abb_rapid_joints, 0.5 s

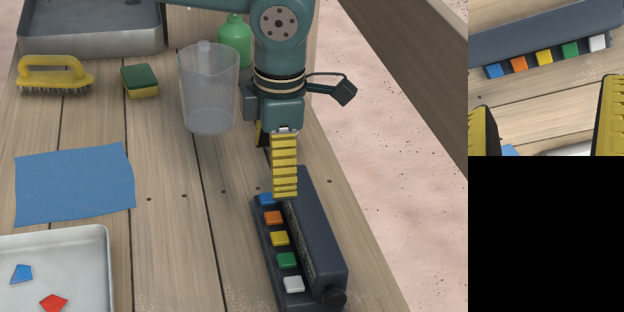R joints 20 -24 68 42 0 -86 -20, 314 -182 1019, -1 0 -100, -1 -100 0, 92. Torso joints 579. Camera 143 -867 1559, 13 80 -59, 99 -17 0
MoveAbsJ [20.5,-23.9,68.0,42.0,-0.1,-86.4,-19.7], vmax, fine, tool0;
g_MoveTo 92.0;
Set_torso [578.9];

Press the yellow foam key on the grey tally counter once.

Stop;
